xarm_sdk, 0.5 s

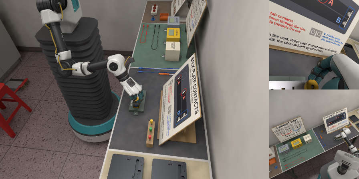R 486 -436 91, 0 1 -100, 86 -51 0, 22, tips 15 29 124, 24 65 124, 6 66 125, -10 41 58, -21 40 52. Base. Camera 624 -1134 877, -14 69 -71, 99 15 -5
arm.set_servo_cartesian([486.2, -435.6, 91.3, -179.8, -0.5, 59.0])
arm.set_gripper_position(191)
arm.move_thumb(15.2, 28.9, 123.8)
arm.move_index(23.6, 65.1, 124.4)
arm.move_middle(6.5, 65.9, 125.1)
arm.move_ring(-9.7, 41.1, 57.9)
arm.move_little(-21.2, 40.2, 52.2)
base.move(0.0, 0.0, 0.0)

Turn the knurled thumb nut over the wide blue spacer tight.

arm.set_servo_cartesian([487.0, -436.4, 91.2, -179.6, 0.3, -5.4])
arm.set_gripper_position(61)
arm.move_thumb(14.8, 38.4, 122.0)
arm.move_index(23.6, 62.6, 123.9)
arm.move_middle(5.7, 60.4, 123.1)
arm.move_ring(-10.6, 42.2, 56.5)
arm.move_little(-21.2, 41.2, 51.2)
